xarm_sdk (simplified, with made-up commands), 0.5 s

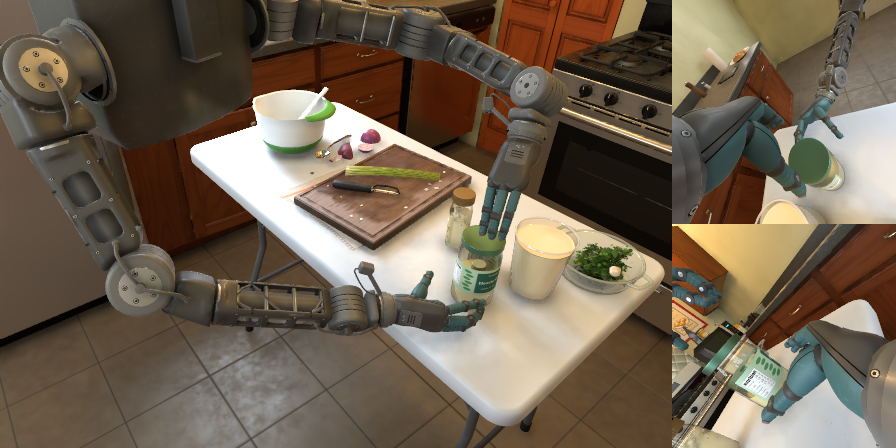R 556 155 840, 13 98 -14, 99 -14 -1, 96, tips 15 -12 123, 21 106 124, 4 106 125, -13 107 122. L 581 221 996, 1 -1 -100, -15 99 -1, 96, tips 15 10 124, 21 -103 125, 4 -104 125, -12 -105 122. Base. Camera 785 -535 1517, -48 64 -60, 80 60 0
right.set_servo_cartesian([556.4, 154.9, 840.1, -173.8, -82.1, 76.1])
right.set_gripper_position(850)
right.move_thumb(14.9, -12.1, 123.1)
right.move_index(21.1, 105.7, 124.2)
right.move_middle(3.9, 106.3, 125.3)
right.move_ring(-12.5, 106.7, 121.6)
left.set_servo_cartesian([580.9, 220.8, 995.7, -179.6, 0.3, -171.1])
left.set_gripper_position(850)
left.move_thumb(15.1, 10.3, 123.6)
left.move_index(21.0, -102.9, 125.2)
left.move_middle(4.0, -104.0, 125.3)
left.move_ring(-12.5, -104.8, 121.6)
base.move(0.0, 0.0, 0.0)

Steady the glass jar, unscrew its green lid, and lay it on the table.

right.set_servo_cartesian([569.3, 228.9, 831.0, -173.9, -82.3, 76.3])
right.move_thumb(14.9, -12.0, 123.1)
left.set_servo_cartesian([581.1, 221.9, 996.1, -179.7, 0.4, -171.1])
left.move_thumb(15.2, 10.5, 124.2)
left.move_index(21.0, -104.5, 125.0)
left.move_middle(4.0, -104.1, 125.3)
left.move_ring(-12.5, -104.9, 121.6)
base.move(0.1, -0.1, 0.0)
